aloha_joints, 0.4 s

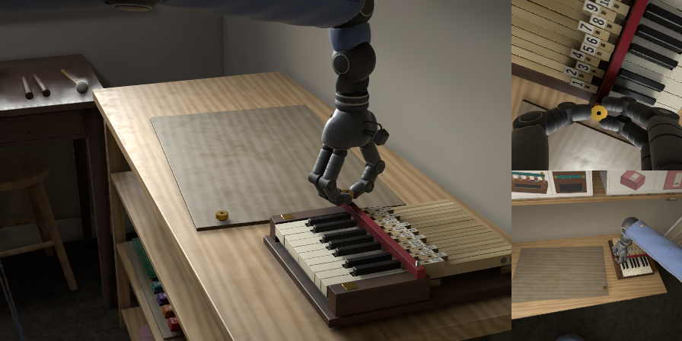R joints 107 56 -120 83 -75 11 -80, 808 -571 77, -1 0 -100, -96 -28 0, 12, tips 0 -18 158, 15 17 159, -15 15 159. Torso joints 678. Base. Camera 174 -1884 714, 30 88 -37, 94 -33 -1
[1.862, 0.974, -2.101, 1.455, -1.305, 0.193, -1.392, 0.08, 0.000, -0.018, 0.158, 0.015, 0.017, 0.159, -0.015, 0.015, 0.159, 0.678, 0.000, 0.000, 0.000]

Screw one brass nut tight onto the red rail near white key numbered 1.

[1.812, 0.995, -2.013, 1.456, -1.345, 0.150, -0.606, 0.00, 0.000, -0.009, 0.153, 0.015, 0.008, 0.155, -0.015, 0.010, 0.156, 0.677, 0.000, 0.000, 0.000]
